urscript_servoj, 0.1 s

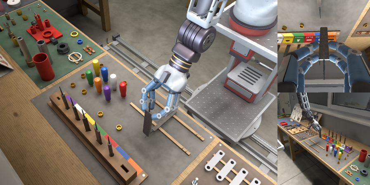R joints -2 35 132 3 -23 -91, 759 12 174, 59 0 -81, 0 100 0, 20, tips 18 -18 146, 18 18 147, -18 20 146, -18 -19 147. Torso joints 532. Camera 1086 286 786, -44 -45 -78, -72 69 0
servoj([-0.0323, 0.6117, 2.2971, 0.0560, -0.4007, -1.5928])
rq_move(214)
set_thumb([0.018, -0.018, 0.146])
set_index([0.018, 0.018, 0.147])
set_middle([-0.018, 0.020, 0.146])
set_ring([-0.018, -0.019, 0.147])
set_torso([0.532])

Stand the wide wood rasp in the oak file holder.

servoj([-0.0691, 0.6768, 2.1938, 0.0968, -0.4807, -1.6060])
rq_move(213)
set_thumb([0.018, -0.018, 0.147])
set_middle([-0.018, 0.011, 0.143])
set_ring([-0.018, -0.010, 0.144])
